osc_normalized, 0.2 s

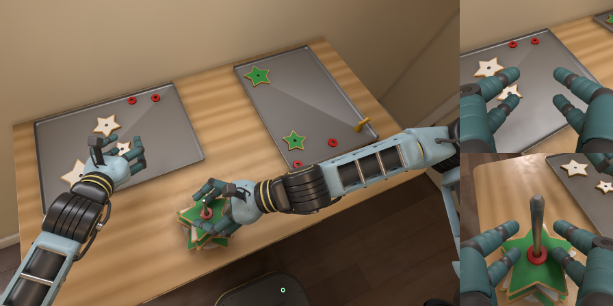R 408 112 128, 26 78 -56, 95 -31 0, 36, tips 19 -26 131, 19 26 131, -19 27 131, -19 -27 131. L 616 233 132, 79 -37 -50, -43 -90 0, 36, tips 19 26 131, 19 -26 131, -19 -29 131, -19 28 131. Base. Camera 270 129 668, 41 -19 -89, -37 -93 4

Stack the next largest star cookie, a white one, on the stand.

[-0.024, -0.149, 0.082, -0.002, 0.001, -0.014, 0.36, 0.000, 0.000, 0.000, 0.000, 0.000, 0.000, 0.000, 0.000, 0.000, 0.000, 0.000, 0.000, 0.012, 0.157, -0.067, 0.005, -0.011, 0.125, -0.25, 0.000, 0.072, 0.000, 0.000, -0.071, 0.000, 0.000, -0.064, 0.000, 0.000, 0.065, 0.000, 0.000, 0.000, 0.000]
